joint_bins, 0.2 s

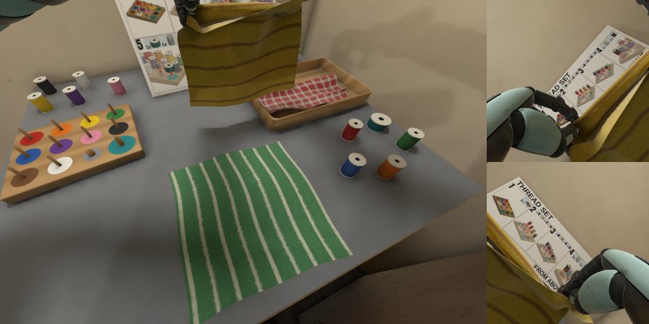R joints 122 66 -63 95 85 -67 63, 705 -90 226, 43 18 -88, 81 36 47, 0, tips 9 52 97, 17 33 102, 4 61 105. L joints 127 50 -59 105 101 -143 137, 633 78 227, 45 13 -88, -85 -24 -47, 0, tips 18 -46 99, 24 -52 105, 4 -29 99. Torso joints 52. Base. Head 0 28. Camera 305 0 313, 60 0 -80, 0 -100 0

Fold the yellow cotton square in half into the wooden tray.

122 136 132 125 131 135 114 0 128 128 128 128 128 128 128 128 128 131 115 124 116 121 129 128 0 128 128 128 128 128 128 128 128 128 128 128 128 128 128 128
